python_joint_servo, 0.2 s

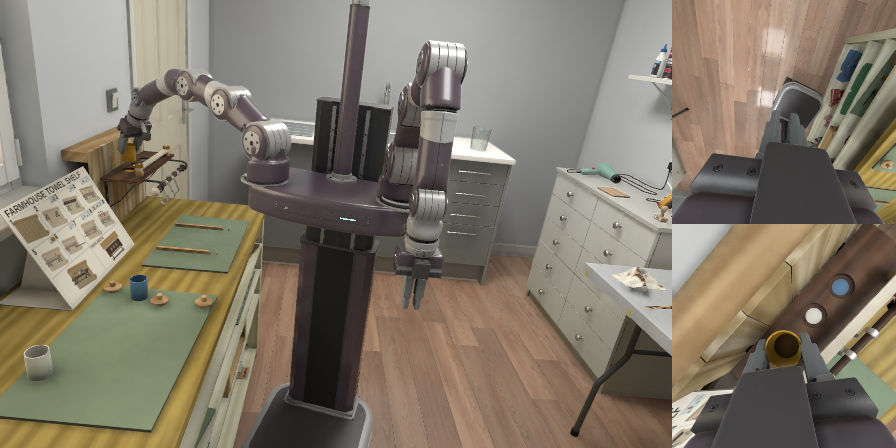R joints 113 62 6 45 0 37 0, -208 -810 292, -20 -46 -87, -92 40 0, 45. L joints 15 20 23 125 -1 12 1, 327 259 222, 0 0 -100, 26 -97 0, 13. Torso joints 816. Base. Camera 1254 266 739, -91 -19 -37, -24 97 10
right.servo_j([1.979, 1.079, 0.109, 0.784, 0.003, 0.644, -0.002])
right.gripper.move(0.045)
left.servo_j([0.260, 0.345, 0.394, 2.189, -0.016, 0.214, 0.017])
left.gripper.move(0.013)
torso.move(0.816)
base.move(0.000, 0.000, 0.000)

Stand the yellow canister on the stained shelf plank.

right.servo_j([1.980, 1.104, 0.122, 0.780, 0.003, 0.608, -0.003])
right.gripper.move(0.042)
